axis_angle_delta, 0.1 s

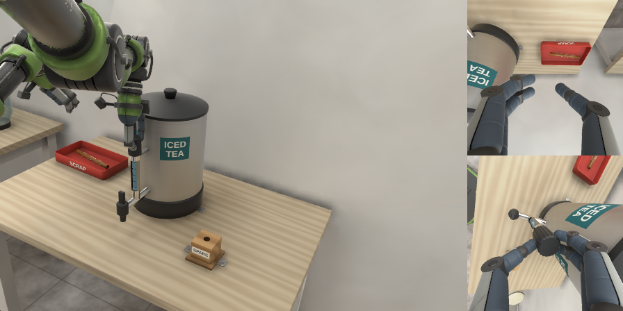R 479 293 273, 20 22 -95, 60 74 30, 24, tips 0 -20 143, 12 22 146, -12 20 146. L 390 542 308, 50 21 -84, -33 94 4, 31, tips 0 25 145, 12 -24 146, -12 -24 147. Base. Camera 60 -545 724, 60 65 -46, 76 -64 10

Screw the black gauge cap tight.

right position: -0.1 0.5 0.1; rotation: 0.03 -0.01 -1.00 33.6; gripper: 0.9; thumb: 0.0 2.8 -1.3; index: 0.0 -2.6 -1.1; middle: 0.0 -2.4 -1.0
left position: 0.0 0.0 0.0; gripper: 3.1; thumb: 0.0 0.0 0.0; index: 0.0 0.0 0.0; middle: 0.0 0.0 0.0
base: 0.0 0.0 0.0
